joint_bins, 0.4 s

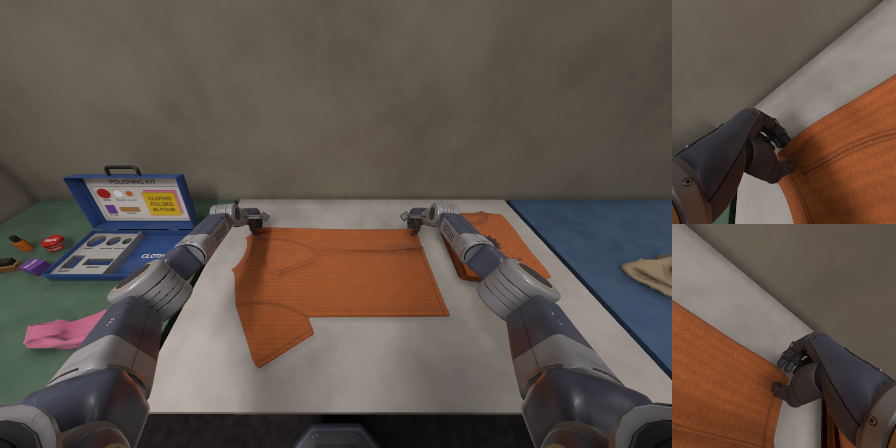R joints 20 69 -69 18 68 -32 -5, 770 -306 831, 12 0 -99, 99 0 12, 24, tips 15 27 124, 22 66 125, 4 66 125, -13 67 122, -27 68 109. L joints 21 69 -70 19 69 -32 -5, 768 311 831, 13 0 -99, -99 0 -13, 23, tips 15 -28 124, 21 -66 125, 4 -66 125, -13 -66 121, -28 -68 109. Torso joints 582. Base. Head 0 42. Camera 119 0 1449, 74 0 -67, 0 -100 0

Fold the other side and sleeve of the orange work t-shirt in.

135 128 124 141 121 124 139 73 128 127 128 128 129 128 128 130 128 128 130 128 128 130 128 134 129 124 139 122 124 138 71 128 130 128 128 126 128 128 127 128 128 127 128 127 126 128 128 128 128 128 128 128
